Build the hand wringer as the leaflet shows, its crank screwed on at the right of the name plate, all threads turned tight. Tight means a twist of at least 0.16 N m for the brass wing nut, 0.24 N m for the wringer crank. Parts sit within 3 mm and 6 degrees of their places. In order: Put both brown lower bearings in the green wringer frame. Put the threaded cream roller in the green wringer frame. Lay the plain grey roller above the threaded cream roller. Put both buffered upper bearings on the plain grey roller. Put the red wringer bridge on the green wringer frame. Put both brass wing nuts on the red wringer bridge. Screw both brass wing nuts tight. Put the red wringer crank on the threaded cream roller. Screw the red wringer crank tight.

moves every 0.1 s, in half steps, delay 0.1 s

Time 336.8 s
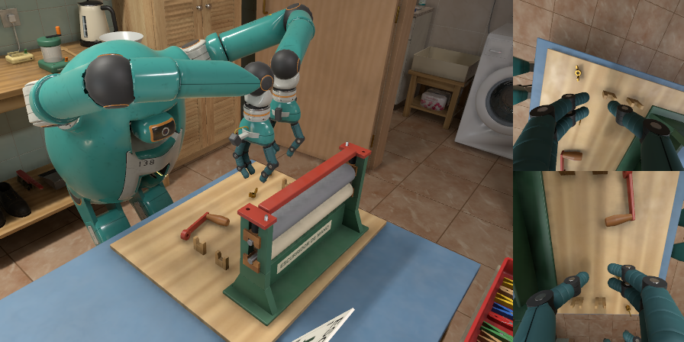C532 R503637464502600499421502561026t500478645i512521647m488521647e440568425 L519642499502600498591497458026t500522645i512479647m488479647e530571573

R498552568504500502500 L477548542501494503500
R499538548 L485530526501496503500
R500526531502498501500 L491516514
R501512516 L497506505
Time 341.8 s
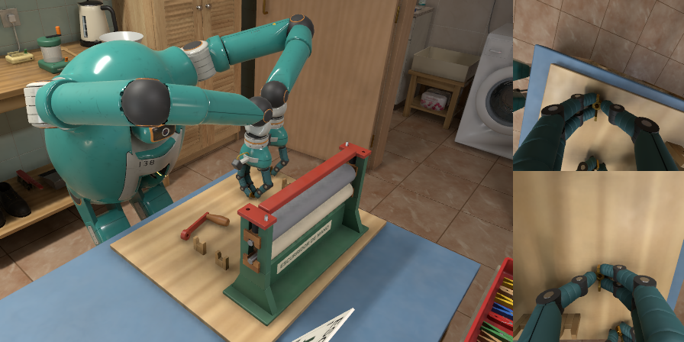C532 R502661480500600501420499560004t500488645i512510646m488509646e450580432 L513664509500600500593500463005t500512646i512490647m488489647e532579577

hold
hold
Lt500492497m500507497
Li500506498
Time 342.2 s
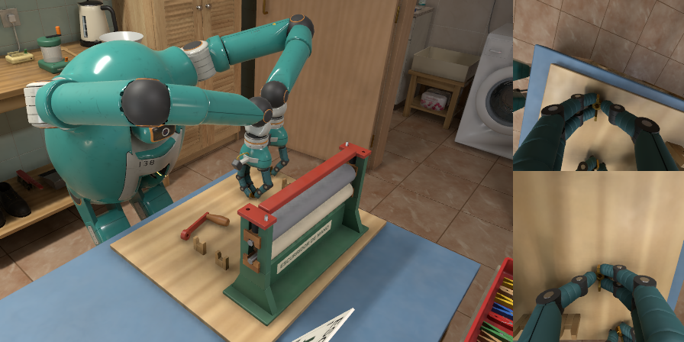C532 R502661480500600501420499560004t500488645i512510646m488509646e450580432 L513664509500600500593500463005t500512646i512491646m488489647e532579577

R500498500 Lm500508497
R500496500 L500498500
R500492500 L500492500
R500486500 L500484500t500491496
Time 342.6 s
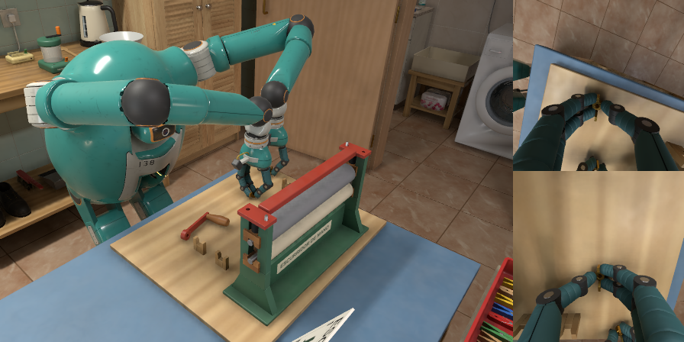C532 R502661480500600501420499560004t500488645i512510646m488509646e450580432 L513664509500600500593500463004t500512646i512491647m488490647e532579577

R501474498e495480502 L500474500
R500462496 L502462496
R497450483500496500500 L508448488500502500500
R494442466500494500500 L516436477501504498500
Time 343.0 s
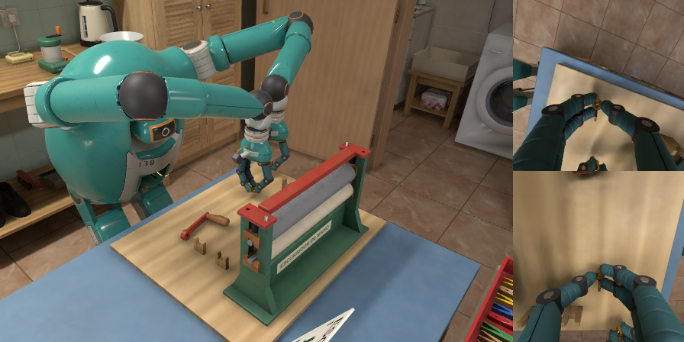C532 R502656480500600501420499560004t500488645i512510646m488509646e449577432 L513658509500600500593500463004t500512645i512491647m488489647e531577578

R492440443498490499500 L526428459501508498500
R488440428498486499500 L534426443500510500500e494470462
R485440415498484499500 L540426435500512500500
R483440405498484499500 L543422430500512500500
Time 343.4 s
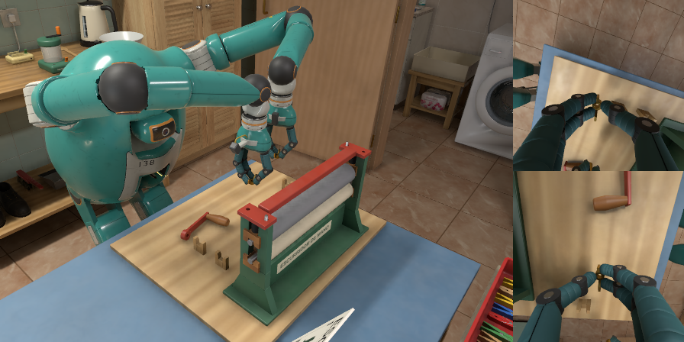C532 R501643469501600501416500554004t500488645i512509646m488509646e441571425 L519643501500600500591500458004t500512645i512491647m488489647e530572574

R482442403497482496500 L544422428499512497500
R482442403497482496500 L546424427499514497500
R484442404496482498500 L546424427499514497500i500507497m500509496
R484442404496482500500e452484475 L546424427498512499500t500491496
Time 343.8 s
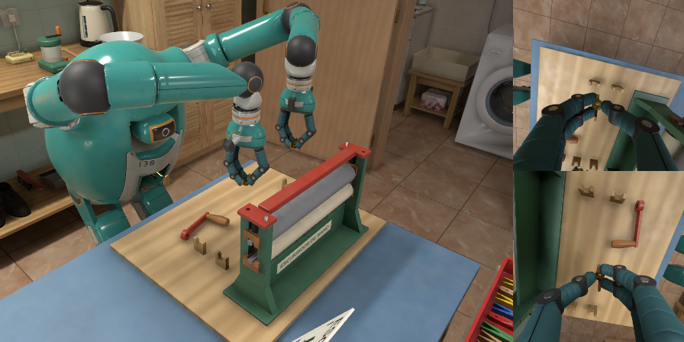C532 R497630448503600499409503542004t500488645i512509646m488509646e429567415 L529627485501600500586499449004t500512645i512491647m488489647e529567561

R484442404496482500500e457486479 L548428428500512500500
R484442404496482498500e459486483 L551430427499512497500
R484448408498484499500 L551448431499512497500
R484446413498484499500 L553460437499510497500
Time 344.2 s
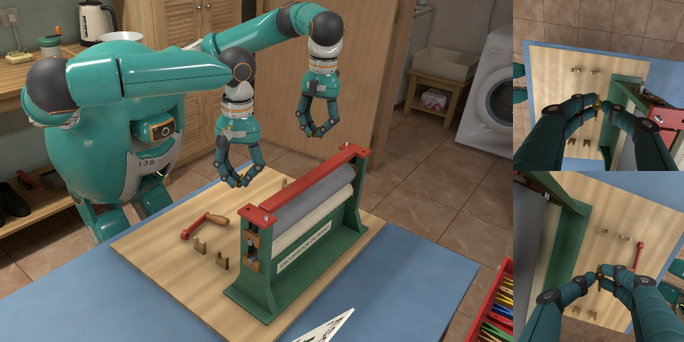C532 R493618427504600497405505530004t500488645i512509646m488509646e419565410 L539611470501600500581499441004t500512645i512491646m488490647e525564543

R493450412496484498500 L553476446499508497500
R503456411496484498500 L549486455499508497500
R522464413496482498500 L538496467499506497500
R543476416495482497500 L522500482
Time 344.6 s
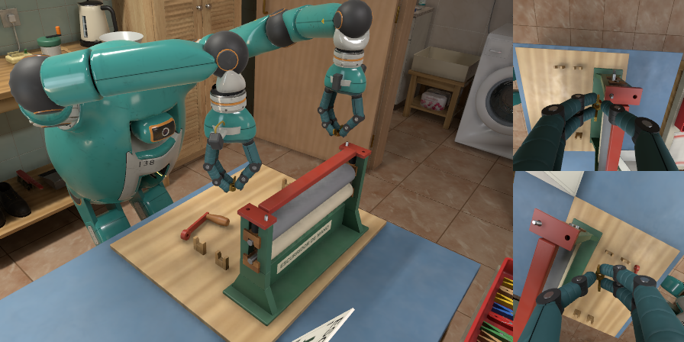C532 R492607408506600497402507518004t500488645i512509646m488509646e416564408 L549605458501600499576499435004t500512645i512491646m488490647e516566523

R553486428494484499500 L512500494
R556494443496486500500
R549498457496488498500
R537502469496492498500
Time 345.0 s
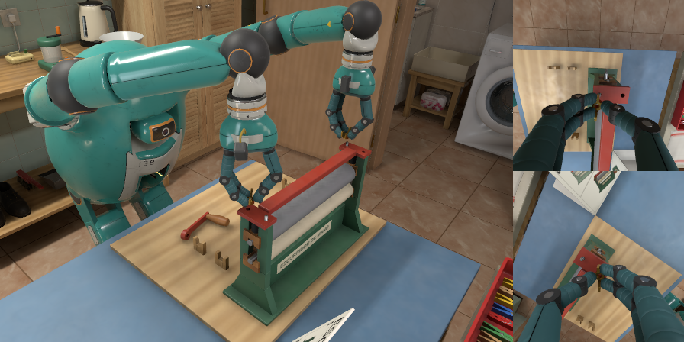C532 R502603392507600495400508506004t500488645i512509646m488509646e429567415 L552605456502600499576498435004t500512645i512491646m488490647e513568517

R526502479496496498500
R513500491
hold
hold
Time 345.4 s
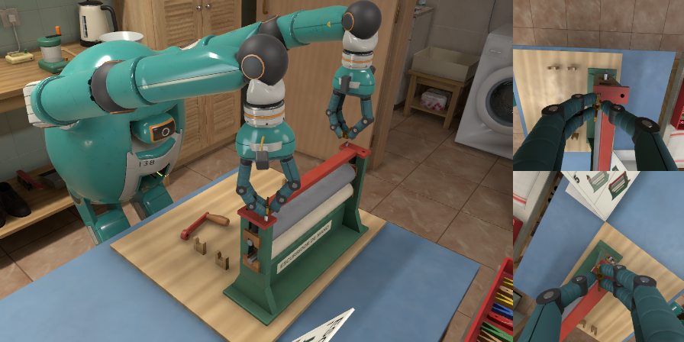C532 R507604387508600495400509502004t500488645i512509646m488509646e441570424 L552605456502600499576498435004t500512645i512491646m488490647e513568517

hold
hold
hold
Rt500508497i500494498m500493497
hold
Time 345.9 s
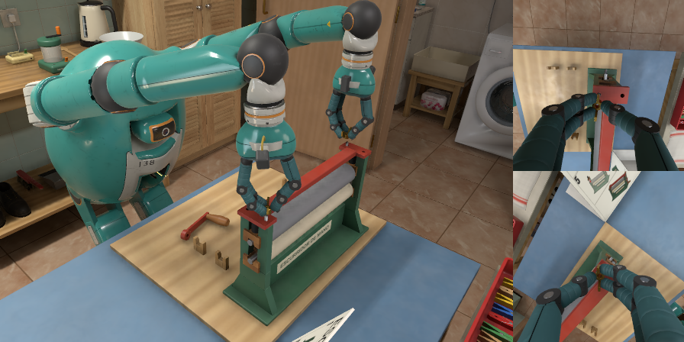C532 R507603387509599494400509502004t500488645i512509646m488509646e441570424 L552605456502600499576498435004t500512645i512491646m488490647e513568517

R500502500501500498500 L503502499
R497502501504498495500 L504506500
R497506501507498495500 L505510503501500503500
R498508499505500494500 L507510503503500504500
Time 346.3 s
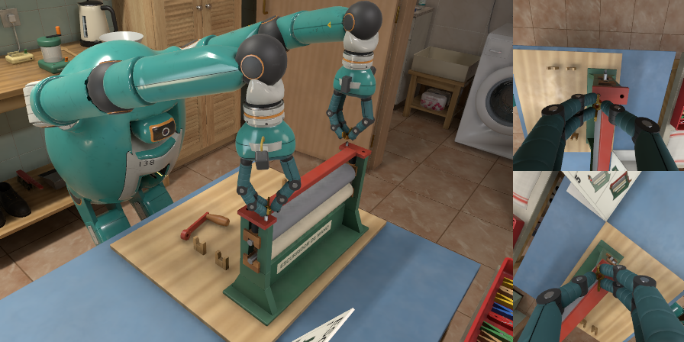C532 R507604387510599495401510501004t500488645i512510646m488509646e439570422 L553606456502600499576498435004t500512645i512491646m488490647e513569517

R500510500504500495500 L504512500
R498508499 L501512498
R499510502 L502510501
R499510502 L501510503
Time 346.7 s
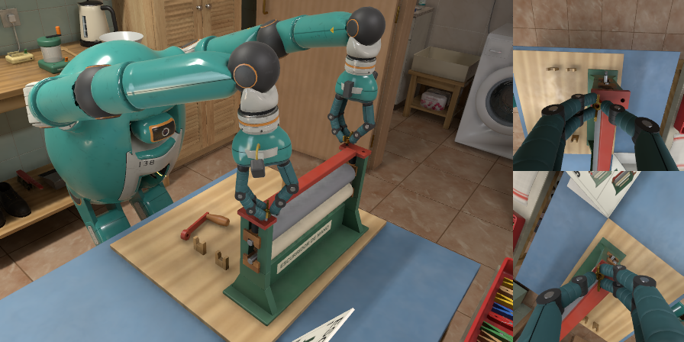C532 R507605387513599499401513502004t500488645i512510646m488509646e435570418 L554608456500600500576500435004t500512645i512491646m488490646e512570515

L500512500
hold
hold
L501504498
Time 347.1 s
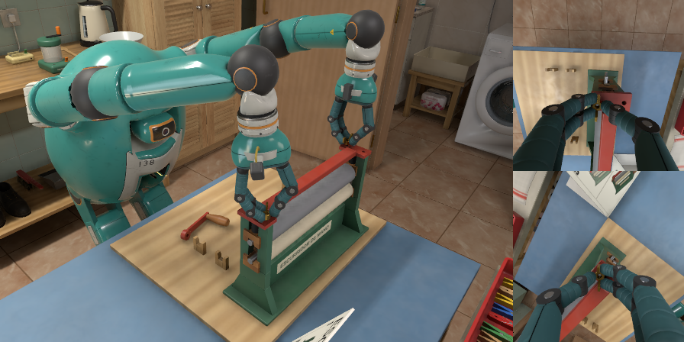C532 R507606388513599499401513502004t500488645i512510646m488509646e434571417 L554609456500600500576500435004t500512645i512491646m488490646e514570517

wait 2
Rt500505498i500496499m500496499 Lt500494498i500504499m500505498
Rt500501500i500499500m500499500 Lt500499500i500501500m500501500
Rt500499500i500501500m500501500 Lt500501500i500499500m500499500
Rt500498500i500503500m500503500 Lt500503500i500497500m500497500
R503502499t500497500i500504500m500504500 Lt500504500i500496500m500496500
Rt500494500i500508500m500508500 Lt500506500i500492500m500494500
Rt500486500i500515500m500515500 Lt500513500i500483500m500486500
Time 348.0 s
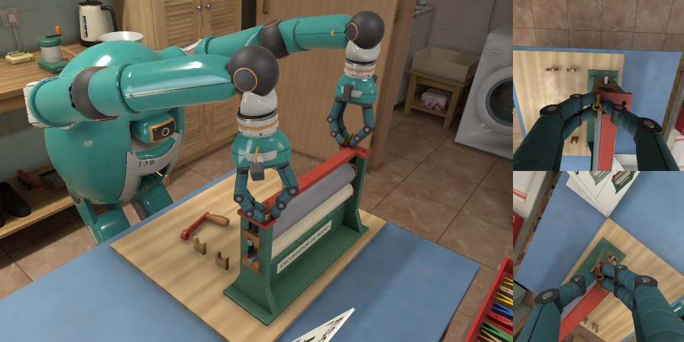C532 R507607388513599499401513502009t500485645i512512646m488511646e435571418 L554610456500600500576500435009t500515646i512489646m488487646e514571517

Rt500488500m500514500 Li500486500
hold
hold
hold
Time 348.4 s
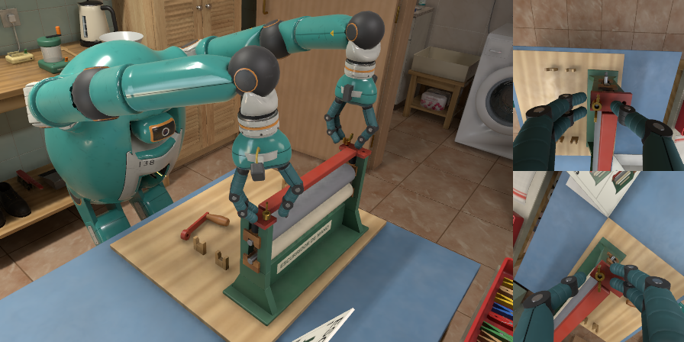C532 R507607388513599499401513502035t500473646i512525646m488525646e435571418 L554610456500600500576500435035t500527646i512474646m488475646e514571517

hold
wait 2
R493498497495500506500 L489490504
R484494492492500512500 L478482505
R479494483495500511500 L469486500
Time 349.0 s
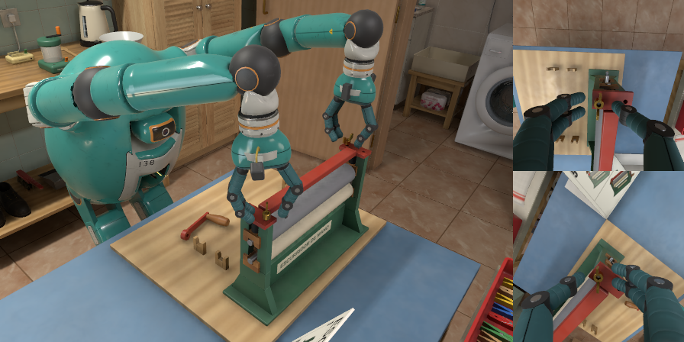C532 R506606387510599496401510501038t500472646i512527646m488527646e435571418 L552608456500600500576500435037t500528646i512473646m488473646e514570518

R476498475 L464496496
R464502483 L463500509
R453502500 L466500530
R460500527 L486500547
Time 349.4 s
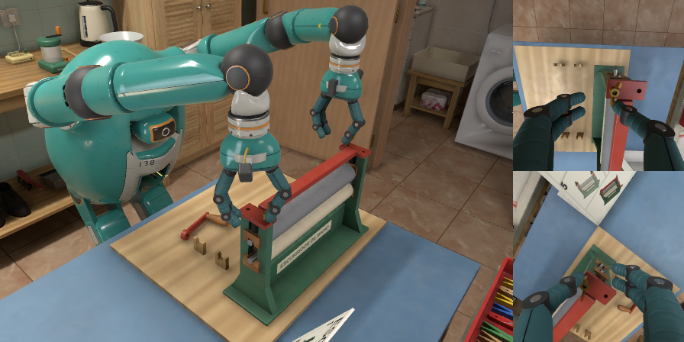C532 R500606383507600495400507501039t500471646i512527646m488527646e432570416 L545607458501600500576499435038t500529646i512473646m488473646e517567524

R481498549 L514500549t500499499
R514500549 L540502528
R539500534 L553502501
R552502503 L542502469502500501500
